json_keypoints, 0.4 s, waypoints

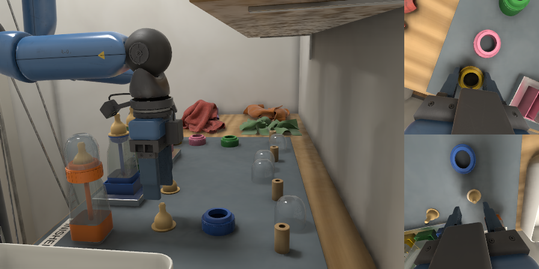R 520 -237 83, 0 0 -100, -6 -100 0, 52. L 407 293 29, 33 8 -94, 22 -98 0, 55. Base. Camera 700 -765 306, -18 95 -24, 98 17 -5
{"right": {"points": [520.2, -237.2, 203.4, 522.0, -201.1, 83.4, 517.9, -273.2, 83.4]}, "left": {"points": [367.3, 283.6, 142.0, 415.3, 256.2, 29.0, 398.9, 329.3, 29.2]}, "base": [0.0, 0.0, 0.000]}

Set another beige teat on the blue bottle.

{"right": {"points": [525.8, -246.7, 193.9, 528.5, -211.0, 73.9, 524.1, -283.0, 74.0]}, "left": {"points": [366.9, 283.8, 141.9, 414.8, 257.4, 29.0, 398.8, 328.5, 29.1]}, "base": [0.5, -0.4, 0.000]}
